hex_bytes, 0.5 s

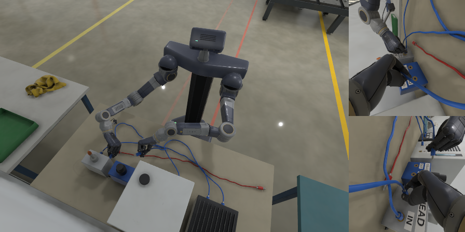R -338 1001 419, -29 70 -65, 91 0 -41, 3, tips 15 34 124, 16 60 125, 7 45 62, -10 43 56, -22 42 51. L -147 952 396, -27 67 -69, 93 0 -37, 0, tips 8 -51 119, 19 -41 121, 7 -45 62, -10 -43 56, -22 -42 50. Base. Camera 1058, 3 81 58, 100 -4 0

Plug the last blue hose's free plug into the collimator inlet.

7CF809818800800800FFF8018737CA81D7967CC800800800800800800800800800800800800800800800FFF800800800800800800800800800800800800800800800800800800
